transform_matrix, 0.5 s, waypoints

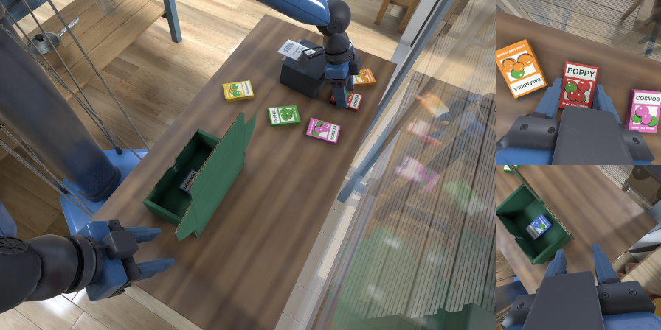R 512 -183 144, 30 52 -80, 85 -53 -3, 46. L 663 411 20, 40 3 -91, 8 -100 1, 55. Base. Camera 692 -229 668, -21 43 -88, 88 48 3
right matrix: 0.443 0.846 0.297 0.512 0.669 -0.533 0.519 -0.183 0.597 -0.032 -0.802 0.144; gripper: 0.046
left matrix: 0.911 0.077 0.404 0.663 0.073 -0.997 0.025 0.411 0.405 0.006 -0.914 0.020; gripper: 0.055
base: 0.000 0.000 0.000

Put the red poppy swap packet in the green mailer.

left matrix: 0.911 0.077 0.404 0.649 0.073 -0.997 0.025 0.397 0.405 0.007 -0.914 0.105; gripper: 0.053
